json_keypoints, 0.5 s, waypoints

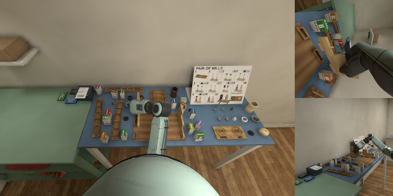R 589 101 160, 70 6 -71, -9 100 -1, 5, tips 20 45 148, 31 68 150, 8 69 150, -14 51 67. Base. Head 5 50. Camera 107 6 835, 64 5 -77, 8 -100 0
{"arm": {"points": [504.7, 94.0, 245.4, 590.3, 88.4, 160.6, 588.0, 113.1, 160.2], "thumb": [19.8, 44.6, 148.3], "index": [31.1, 68.2, 149.7], "middle": [8.1, 68.8, 149.5], "ring": [-13.6, 51.3, 67.4]}, "base": [0.0, 0.0, 0.000], "head": [0.080, 0.879]}

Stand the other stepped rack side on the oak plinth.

{"arm": {"points": [462.9, 116.8, 177.7, 548.3, 114.3, 92.8, 546.4, 134.2, 92.7], "thumb": [20.8, 58.6, 143.3], "index": [29.5, 60.5, 146.7], "middle": [7.6, 61.8, 145.5], "ring": [-13.6, 50.5, 68.0]}}
